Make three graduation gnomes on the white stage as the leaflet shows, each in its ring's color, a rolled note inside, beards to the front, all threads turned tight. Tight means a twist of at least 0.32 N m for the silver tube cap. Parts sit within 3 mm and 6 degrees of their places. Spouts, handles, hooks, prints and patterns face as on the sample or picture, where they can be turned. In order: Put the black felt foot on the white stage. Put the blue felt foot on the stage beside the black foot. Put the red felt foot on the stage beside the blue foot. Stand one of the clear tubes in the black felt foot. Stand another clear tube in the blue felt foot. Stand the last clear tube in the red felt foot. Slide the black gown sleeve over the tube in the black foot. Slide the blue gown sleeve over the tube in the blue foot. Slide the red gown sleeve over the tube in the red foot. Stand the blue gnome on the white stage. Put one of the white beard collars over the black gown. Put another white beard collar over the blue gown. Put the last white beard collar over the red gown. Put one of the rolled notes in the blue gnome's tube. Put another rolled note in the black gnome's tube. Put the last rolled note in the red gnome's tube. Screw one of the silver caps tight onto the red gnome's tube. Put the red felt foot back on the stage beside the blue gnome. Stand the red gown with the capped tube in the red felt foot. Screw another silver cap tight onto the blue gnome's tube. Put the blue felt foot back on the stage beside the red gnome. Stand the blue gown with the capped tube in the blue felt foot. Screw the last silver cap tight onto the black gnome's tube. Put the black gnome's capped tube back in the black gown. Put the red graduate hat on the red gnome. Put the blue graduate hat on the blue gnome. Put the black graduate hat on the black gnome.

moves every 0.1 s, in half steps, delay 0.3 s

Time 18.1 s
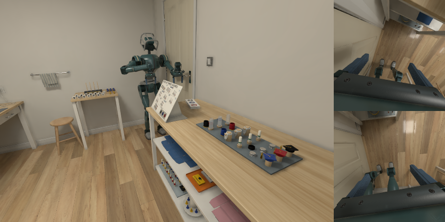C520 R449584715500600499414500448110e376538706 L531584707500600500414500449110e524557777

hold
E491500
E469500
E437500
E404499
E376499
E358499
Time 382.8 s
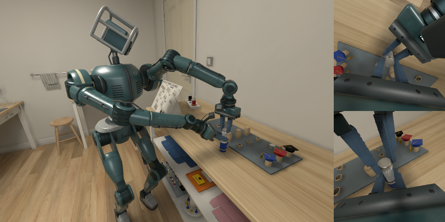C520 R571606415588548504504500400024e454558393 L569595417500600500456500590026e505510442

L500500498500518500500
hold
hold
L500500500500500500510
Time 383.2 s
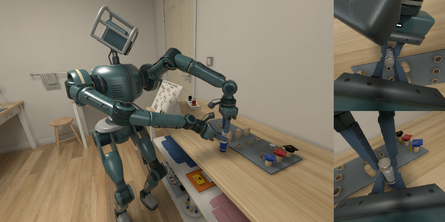C520 R571606415588548504504500400024e454558393 L569595417500600500505500600026e507508444

L500500500500500500509
hold
hold
L500500500500496500500
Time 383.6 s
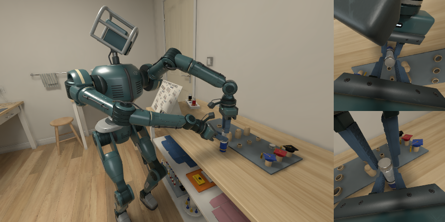C520 R571606415588548504505500400024e454558393 L569595417500600500505499600036e507508444

L500500500500470500500
L500500500500440500500
L500500502500416500500
L500500500500404500500e491512491
L500502500500398500500
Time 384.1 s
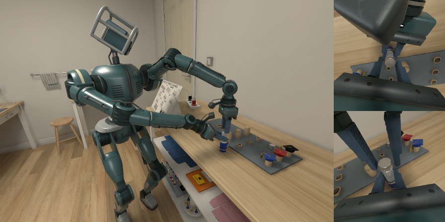C520 R571606415588548504505500400024e454558393 L569595417500600500497500600035e506509443

L500500500500396500500
L500500500500394500500e493514491
L500500500500394500500
L502500500500396500500
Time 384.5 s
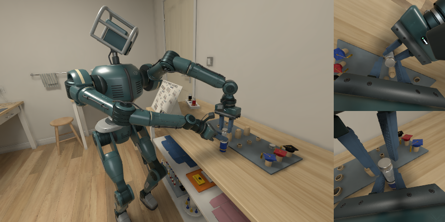C520 R571606415588548504505500400024e454558393 L569595417500600500435500576035e504512441

L500500500500396500500e495512493
L500500500500394502500e498506498
L500500500500394500500e500500500
L500500500502396500500e498502500
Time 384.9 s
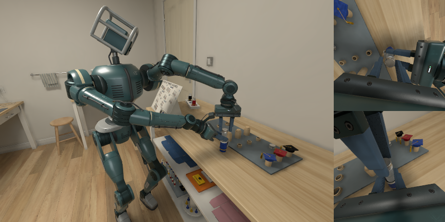C520 R571606415588548504505500400024e454558393 L569595417500600500400500509035e502515439

L500500500500398500500e500500500
L500500500500408500500
L500500502500424500500e502498500
L500500500500456500500
